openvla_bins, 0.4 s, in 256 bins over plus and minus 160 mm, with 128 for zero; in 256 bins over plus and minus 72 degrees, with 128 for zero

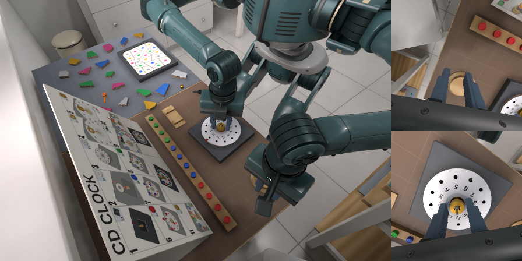R 75 -17 649, 6 58 81, 98 10 -15, 31. L 156 135 478, 6 59 81, -71 -54 45, 25. Base. Camera 1332, -6 -58 -81

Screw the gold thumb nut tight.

128 128 128 128 127 127 35 128 128 128 128 128 128 57 128 128 128
